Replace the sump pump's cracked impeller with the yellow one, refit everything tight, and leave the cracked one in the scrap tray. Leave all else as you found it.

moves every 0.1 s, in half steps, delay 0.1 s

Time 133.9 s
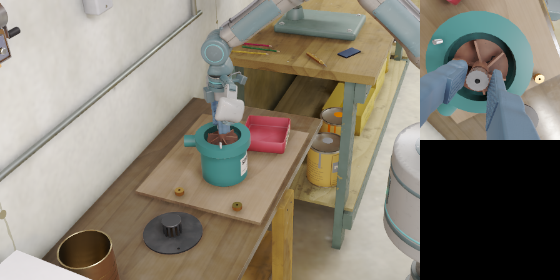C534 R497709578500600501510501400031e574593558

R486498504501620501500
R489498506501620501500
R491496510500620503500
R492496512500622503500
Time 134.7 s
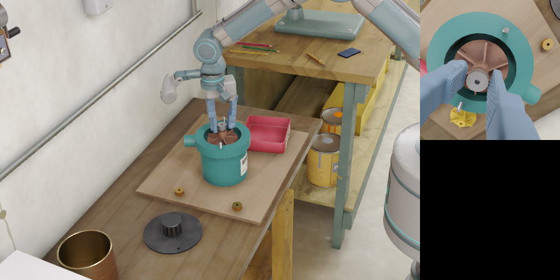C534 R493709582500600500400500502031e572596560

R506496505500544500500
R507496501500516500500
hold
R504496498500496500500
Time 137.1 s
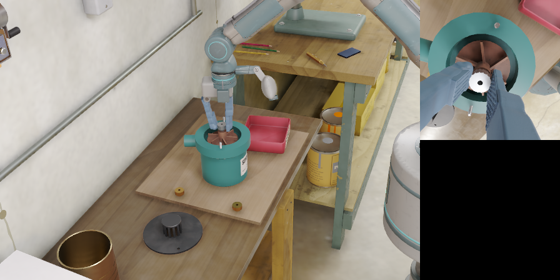C534 R499709582499600500600501496024e576591559

hold
hold
R503490500499480499500
R503492503499458499500
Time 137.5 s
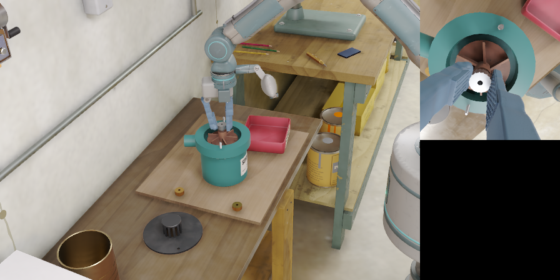C534 R499709582499600500600501501024e577591559

R502492504499436499500
R500492506499424499500
R499490504499430499500
R499490504500444500500
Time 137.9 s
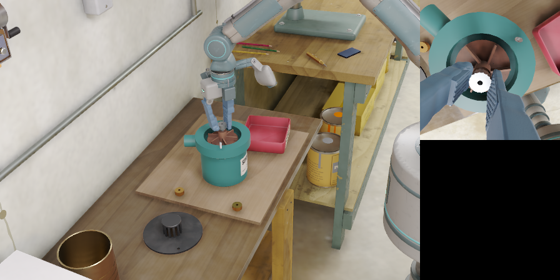C534 R499709583500600500589500546024e576592560

R500494503500468500500
hold
hold
hold
R503486500
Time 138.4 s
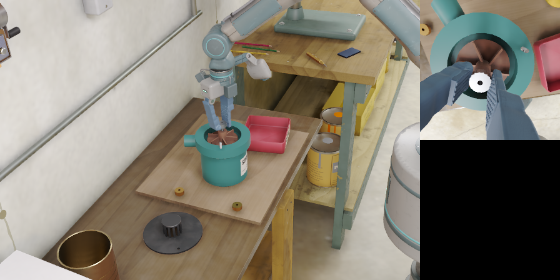C534 R499708584500600500578500562024e576592560

R501474499
R503460494501508501500
R502454483501520501500
R500460452500534500500
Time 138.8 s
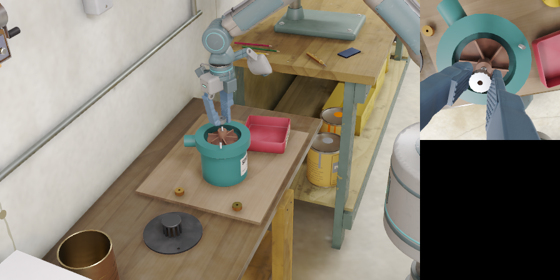C534 R499703583500600500581500559024e577590560

R496476421500546500500
R495488401500554500500
R496492394500556500500
R496494394500554500500
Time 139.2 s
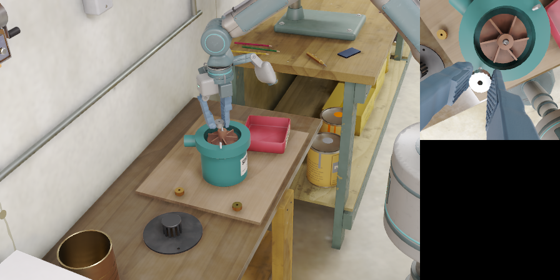C534 R497698566500600501596500529024e580587552

R494496393500554500500
R494504393497558500500
R495514395499562501500
R495530404499566501500
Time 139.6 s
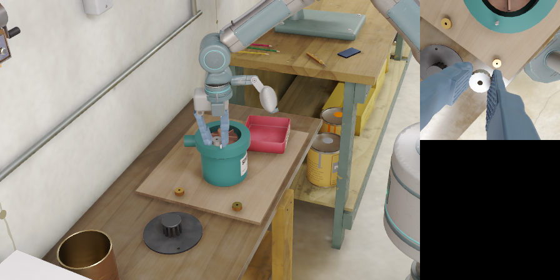C534 R496700541500600501598500482024e578587540

R495546410499570501500
R497566422499572501500
R498580436499574501500
R500592452499572501500
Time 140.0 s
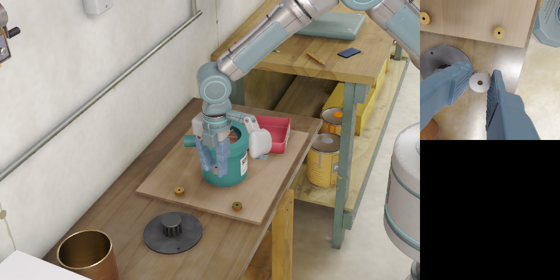C534 R494710526500600501581500441024e574591534

R501598463499568501500
R501600474499564501500
R502600483500562503500
R502592491500554503500
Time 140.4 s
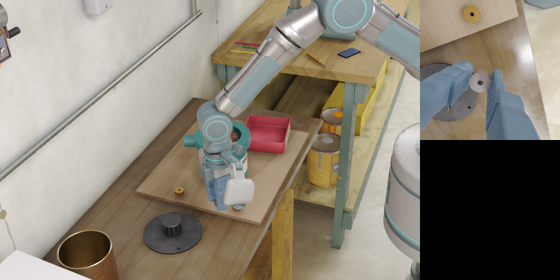C534 R494731518501600500544500410024e565602529

R504582496499546501500
R503562500499532501500
R501544501500522500500
R501528501
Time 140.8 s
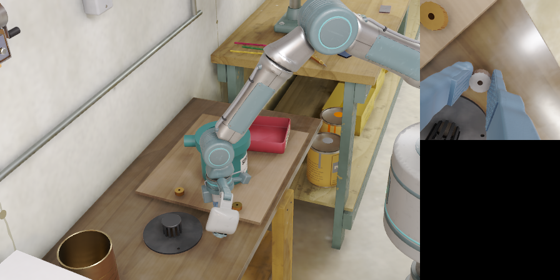C534 R494748517500600500516500401024e558612527

R503518500
R503508500500500503500
hold
hold
